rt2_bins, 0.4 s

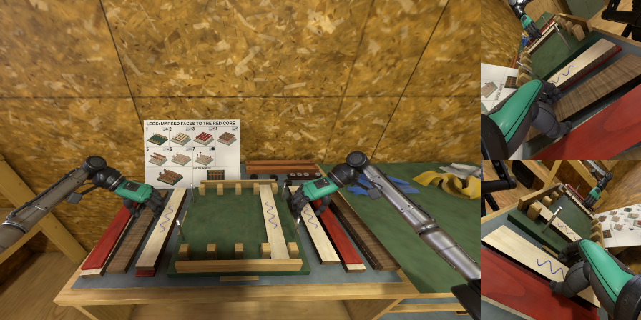R 510 -234 432, 0 5 -100, -5 100 5, 51, tips 15 14 124, 21 80 126, 4 80 126, -12 80 122, -28 83 109. L 519 330 412, 0 -4 -100, -1 100 -4, 52, tips 15 -13 124, 21 -80 125, 4 -80 125, -12 -81 122, -27 -83 109. Base. Head 0 26. Camera 135 0 871, 85 0 -52, 0 -100 0

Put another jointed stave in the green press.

0 127 132 122 128 128 128 116 128 128 128 128 128 128 128 128 128 128 128 128 128 128 128 128 128 128 128 128 128 117 128 128 128 128 128 128 128 128 128 128 128 128 128 128 128 128 128 128 128 128
